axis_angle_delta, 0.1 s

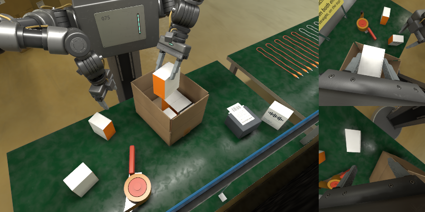R 392 -137 238, -9 13 -99, -83 54 15, 90. L 459 86 365, 29 -44 -85, -86 -51 -3, 59. Base. Camera 974 -107 875, -58 19 -79, 33 94 -2

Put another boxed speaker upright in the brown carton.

right position: 0.5 -4.9 -4.2; rotation: -0.39 -0.17 -0.90 14.7
left position: -3.1 -1.5 -0.4; rotation: 0.05 0.18 -0.98 8.3; gripper: 5.6
base: 0.0 0.0 0.0
